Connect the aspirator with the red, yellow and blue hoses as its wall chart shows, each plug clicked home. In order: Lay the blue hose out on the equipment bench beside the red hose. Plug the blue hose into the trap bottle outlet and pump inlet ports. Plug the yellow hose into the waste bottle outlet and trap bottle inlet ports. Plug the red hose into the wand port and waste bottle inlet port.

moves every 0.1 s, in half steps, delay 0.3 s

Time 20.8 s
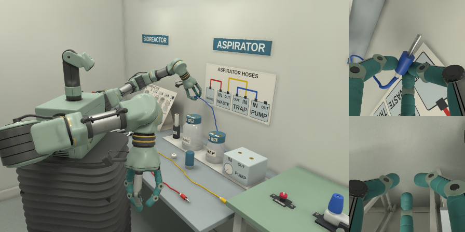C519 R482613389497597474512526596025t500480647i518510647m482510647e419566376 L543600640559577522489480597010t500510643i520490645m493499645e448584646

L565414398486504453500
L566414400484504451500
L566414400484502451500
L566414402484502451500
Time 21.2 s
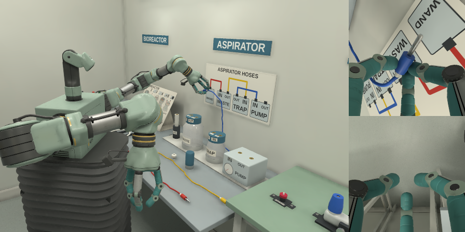C519 R482613389497597474512526596025t500480647i518510647m482510647e419566376 L554585624578561516487489599010t500510643i520490645m493498645e454583642

L566412402483500455500i483506492
L568410406478498456500m513500494e568492441
L569408407475494459500e572486430
L569408410473492460500e566470425
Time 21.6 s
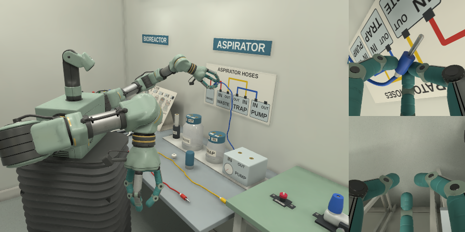C519 R482613389497597474512526596025t500480647i518510647m482510647e419566376 L566571607592539511487501599010t500510643i520490645m494498645e464582636

L564416417474492464500i486506494m512505492e550446428
L556424428475494469500e531426435
L539438446480496475500e516426449
L526454465485496481500t500496498m512503493e508440461
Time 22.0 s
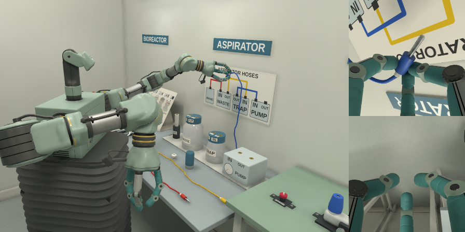C519 R482613389497597474512526596025t500480647i518510647m482510647e419566376 L578556592598518510486518597010t500510643i520490645m493498645e474577625

L512474483e504466476
Lm512504493e503482485
L500496500499500498500
hold
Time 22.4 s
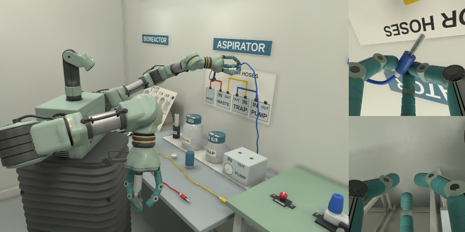C519 R482613389497597474512526596025t500480647i518510647m482510647e419566376 L586546583599506512487530595010t500511643i521491645m494499644e476566618

hold
L497496502
hold
hold
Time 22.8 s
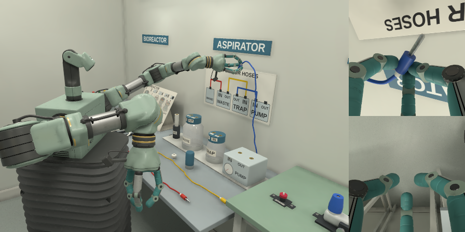C519 R482613389497597474512526596025t500480647i518510647m482510647e419566376 L586545583599505512487531594010t500511643i521491645m494500644e476566617

hold
hold
L497486500
L497470500499500498500
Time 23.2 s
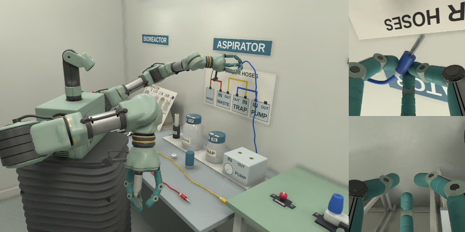C519 R482613389497597474512526596025t500480647i518510647m482510647e419566376 L586545583599505512487531594010t500511643i521491645m494500644e476566617

L497442500498498497500
L496418498498498497500
L490392490495496497500
L483376478495498497500e502436445
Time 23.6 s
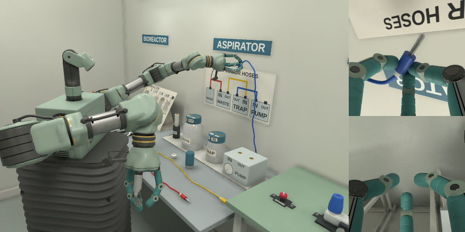C519 R482613389497597474512526596025t500480647i518510647m482510647e419566376 L586543583599505512487531594010t500511643i521491645m494500644e476564616

L467368455e496426437
L452370433498502497500e491422433
L437388407499504498500e486428434
L428408392499506498500e485434438
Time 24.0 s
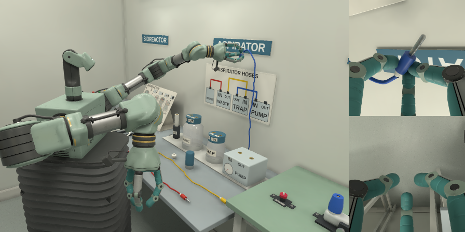C519 R482613389497597474512526596025t500480647i518510647m482510647e419566376 L585526581599503513486533593010t500511643i521491645m494500644e476555609

L422438381499508498500
L419462378499508498500
L418484376500508500500
L418498376500508500500
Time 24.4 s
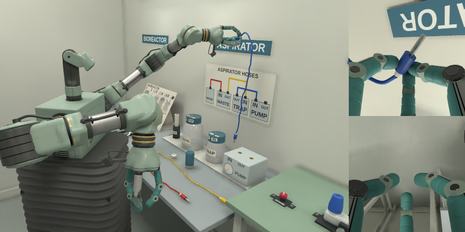C519 R482613389497597474512526596025t500480647i518510647m482510647e419566376 L576509566599502511489534593010t500511643i521491645m494500644e473543599

L419520378500508500500e489470460
L419538378498510501500
L419566378500510503500
L419586378498512504500
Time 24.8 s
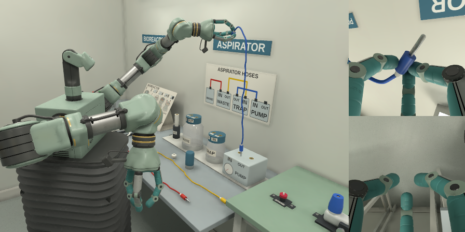C519 R482613389497597474512526596025t500480647i518510647m482510647e419566376 L563506545600502506493534594010t500511643i521491645m494500644e471537593

L419604378499512506500
L420614382499514506500e512496450
L423618395503514508500
L424620417509514511500
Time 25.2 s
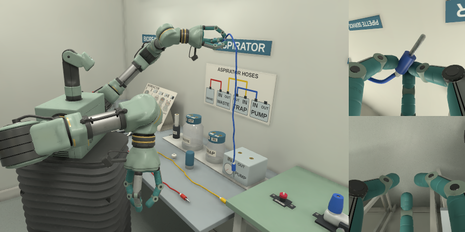C519 R482613389497597474512526596025t500480647i518510647m482510647e419566376 L550517524600503500498534594010t500511643i521491645m494500644e470535587

L430620450515514516500
L437622481522514521500
L444620513528514526500e509516524
L450620534532514531500e507518538
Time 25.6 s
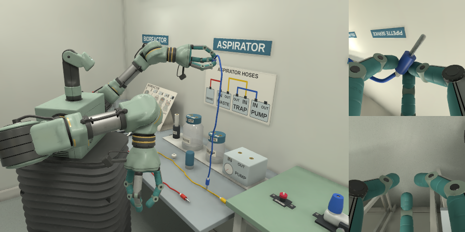C519 R482613388497597474512526596025t500480647i518510647m482510647e419566376 L537537506599508493504532595010t500511643i521491645m494500644e472534580

L461616544534514537500
L469612548535514541500
L481608548533512545500
L491602547531510549500
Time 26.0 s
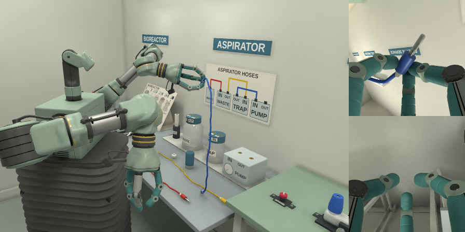C519 R482613389497597474512526596025t500480647i518510647m482510647e419566376 L528558507596524488508518598010t500511643i521491645m494500644e473537586

L496592544527508547500
L500578538525508544500
L499560531519506534500
L500540523514504524500
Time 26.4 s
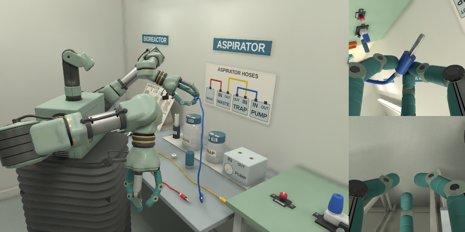C519 R482613389497597474512526596025t500480647i518510647m482510647e419566376 L525576514586549488513502599010t500511643i521491645m494500644e476543592

L498522514i486506494
Le500500500
L498500504500500503500
hold
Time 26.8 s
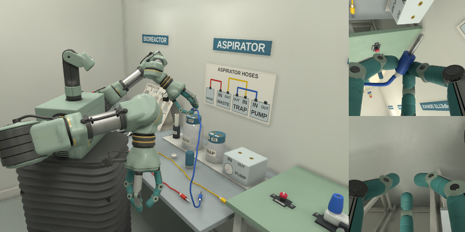C519 R482613389497597474512526596025t500480647i518510647m482510647e419566376 L525587519575566492516494598010t500511643i521491645m494500644e477546594

hold
hold
hold
hold
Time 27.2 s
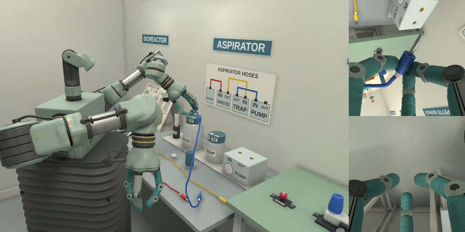C519 R482613389497597474512526596025t500480647i518510647m482510647e419566376 L525588520573567492517493598010t500511643i521491645m494500644e477545594

hold
B500499505
B501496514
B502492528
